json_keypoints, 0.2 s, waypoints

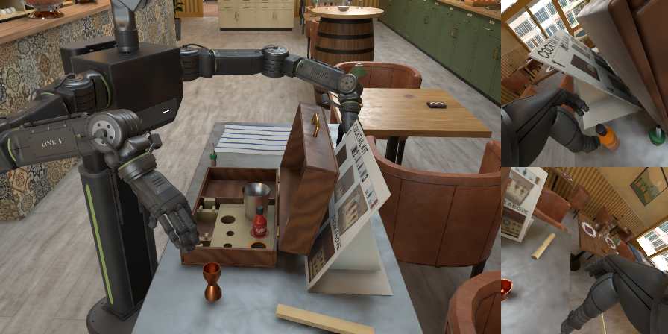R 574 -394 256, 0 0 -100, 100 0 0, 81, tips 13 -10 103, 18 89 104, 3 90 105, -11 90 102, -24 88 86. L 593 326 143, -15 -15 -98, -69 72 0, 44, tips 13 -11 104, 20 -68 106, 5 -68 105, -8 -34 55, -17 -33 50. Base. Camera 1035 -824 694, -50 74 -45, 83 56 -1
{"right": {"points": [574.4, -393.9, 375.9, 523.9, -393.9, 256.0, 624.5, -393.9, 255.8], "thumb": [12.5, -10.3, 103.3], "index": [17.8, 89.0, 104.3], "middle": [3.3, 89.6, 105.3], "ring": [-10.6, 89.9, 102.2], "little": [-23.7, 87.8, 85.8]}, "left": {"points": [610.8, 343.8, 260.5, 570.6, 349.4, 143.1, 615.0, 303.3, 143.1], "thumb": [12.5, -11.3, 104.4], "index": [19.8, -67.9, 105.6], "middle": [5.5, -67.9, 105.4], "ring": [-8.1, -33.9, 55.3], "little": [-17.3, -32.9, 50.0]}, "base": [0.0, 0.0, 0.000]}

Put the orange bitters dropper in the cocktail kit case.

{"right": {"points": [574.5, -393.8, 375.9, 524.0, -393.9, 256.0, 624.6, -393.9, 255.8]}, "left": {"points": [606.3, 340.1, 235.8, 569.6, 342.2, 118.4, 607.2, 303.1, 118.5], "thumb": [12.5, -16.3, 104.5], "index": [19.8, -62.9, 105.6], "middle": [5.5, -62.9, 105.4], "ring": [-8.1, -33.8, 54.9], "little": [-17.7, -32.8, 49.6]}}
